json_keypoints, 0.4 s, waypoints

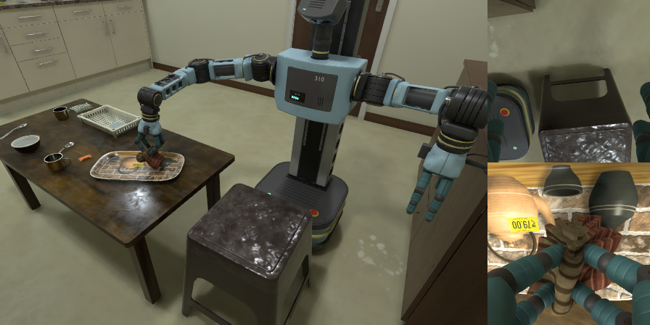R 525 -485 92, 15 -9 -99, -47 87 -15, 9, tips 19 -7 130, 19 18 130, -19 8 130, -19 -16 130. L 489 445 278, 0 0 -100, 100 -9 0, 112, tips 19 66 131, 19 -66 131, -19 -66 131, -19 66 131. Camera 1128 350 705, -69 -44 -57, -54 84 1
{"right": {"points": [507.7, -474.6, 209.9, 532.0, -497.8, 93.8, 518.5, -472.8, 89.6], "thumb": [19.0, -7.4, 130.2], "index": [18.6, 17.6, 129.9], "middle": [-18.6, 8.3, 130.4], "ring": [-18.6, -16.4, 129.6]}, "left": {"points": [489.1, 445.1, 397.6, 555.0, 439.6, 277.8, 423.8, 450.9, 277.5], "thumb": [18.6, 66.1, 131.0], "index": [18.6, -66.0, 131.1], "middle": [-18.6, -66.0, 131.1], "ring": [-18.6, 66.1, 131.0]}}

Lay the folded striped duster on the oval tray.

{"right": {"points": [528.9, -514.0, 169.8, 551.9, -534.2, 53.4, 542.5, -516.9, 50.2], "thumb": [18.6, 3.4, 124.8], "index": [18.6, 2.1, 123.6], "middle": [-18.6, -9.5, 121.4], "ring": [-18.6, -1.6, 123.6]}, "left": {"points": [489.2, 445.4, 397.4, 555.0, 439.9, 277.5, 423.8, 451.1, 277.3]}}
